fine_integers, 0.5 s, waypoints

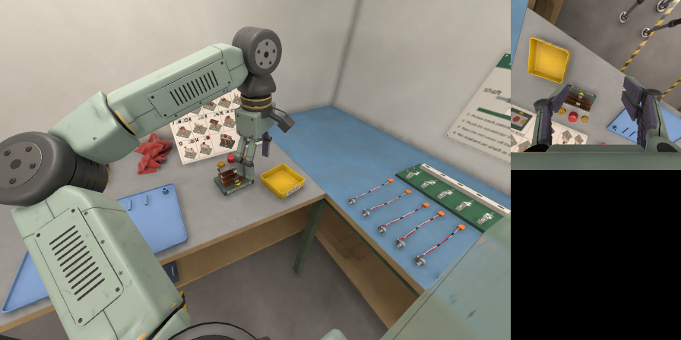R 561 -246 1011, -1 0 -100, -46 89 0, 88. Base. Camera 228 -44 1318, 65 -39 -65, -52 -86 0
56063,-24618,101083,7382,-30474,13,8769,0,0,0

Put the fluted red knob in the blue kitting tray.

67999,-24584,99049,14015,-28190,-18,5849,-9,5,0
